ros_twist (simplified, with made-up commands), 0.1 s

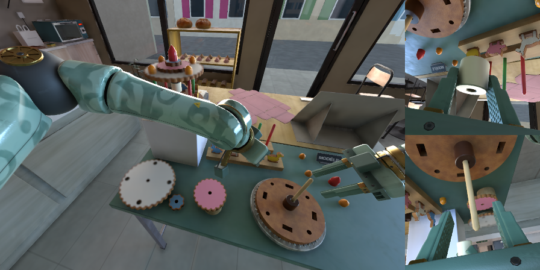R 371 -318 190, 12 63 -76, -98 20 0, 51. L 456 -153 214, 36 -53 -77, 83 56 0, 36. Base. Head 0 41. Camera 168 0 537, 75 0 -66, 0 -100 0

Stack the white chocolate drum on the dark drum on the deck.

right_twist: {linear: {x: 0.013, y: 0.002, z: 0.207}, angular: {x: -0.06, y: 0.00, z: -0.01}}
right_gripper: {position: 0.051}
left_twist: {linear: {x: -0.091, y: -0.151, z: 0.078}, angular: {x: 0.02, y: 0.00, z: -0.34}}
left_gripper: {position: 0.034}
cmd_vel: {linear: {x: 0.000, y: 0.000}, angular: {z: 0.00}}
head: {pan: 0.00, tilt: 0.00}
